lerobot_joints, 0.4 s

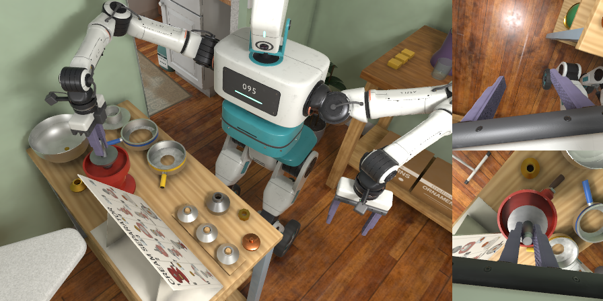R joints 126 44 -123 86 -65 86 -85, 506 -297 211, 0 0 -100, -88 -47 0, 22. L joints 40 122 -43 136 -72 75 -142, 240 420 148, 0 0 -100, 26 -96 0, 88. Torso joints 270. Base. Camera 855 424 1001, -55 -39 -74, -60 80 3
{"right_j1.pos": 125.6, "right_j2.pos": 44.5, "right_j3.pos": -122.7, "right_j4.pos": 85.7, "right_j5.pos": -64.8, "right_j6.pos": 86.4, "right_j7.pos": -85.1, "right_grip.pos": 17, "left_j1.pos": 40.2, "left_j2.pos": 121.9, "left_j3.pos": -42.6, "left_j4.pos": 136.2, "left_j5.pos": -71.7, "left_j6.pos": 74.5, "left_j7.pos": -142.5, "left_grip.pos": 69, "t1.pos": 269.9, "forward.pos": 0.0, "left.pos": 0.0, "turn_left.pos": 0.0}

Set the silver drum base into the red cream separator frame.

{"right_j1.pos": 126.1, "right_j2.pos": 44.3, "right_j3.pos": -124.3, "right_j4.pos": 86.3, "right_j5.pos": -64.6, "right_j6.pos": 84.8, "right_j7.pos": -84.9, "right_grip.pos": 0, "left_j1.pos": 40.2, "left_j2.pos": 121.9, "left_j3.pos": -42.5, "left_j4.pos": 136.1, "left_j5.pos": -71.6, "left_j6.pos": 74.6, "left_j7.pos": -142.5, "left_grip.pos": 69, "t1.pos": 269.3, "forward.pos": 0.0, "left.pos": 0.0, "turn_left.pos": 0.0}
